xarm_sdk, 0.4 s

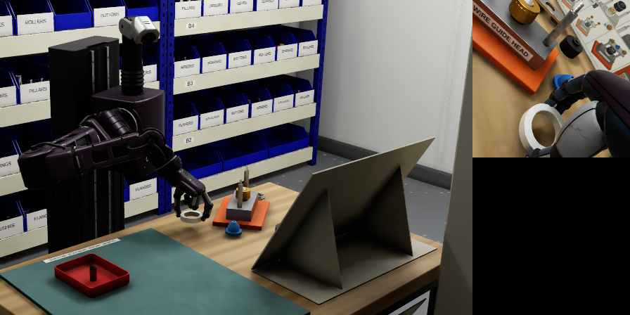R 398 -312 38, 0 0 -100, 97 24 0, 47, tips 13 10 105, 20 69 106, 5 70 105, -8 34 48, -18 34 44. Base. Camera 1176 -1876 759, -37 87 -31, 91 40 4
arm.set_servo_cartesian([398.4, -311.7, 38.1, 179.8, 0.1, 104.1])
arm.set_gripper_position(501)
arm.move_thumb(12.9, 9.6, 104.8)
arm.move_index(19.8, 69.4, 105.7)
arm.move_middle(5.2, 69.8, 105.5)
arm.move_ring(-7.9, 33.9, 48.1)
arm.move_little(-17.9, 33.7, 43.9)
base.move(0.0, 0.0, 0.0)

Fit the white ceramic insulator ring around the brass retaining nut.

arm.set_servo_cartesian([414.9, -283.6, 116.1, 179.8, 0.1, 104.2])
arm.set_gripper_position(346)
arm.move_thumb(12.8, 22.6, 102.8)
arm.move_index(19.1, 63.1, 105.5)
arm.move_middle(5.2, 63.9, 104.5)
arm.move_ring(-8.9, 35.0, 46.9)
arm.move_little(-17.9, 34.7, 42.8)
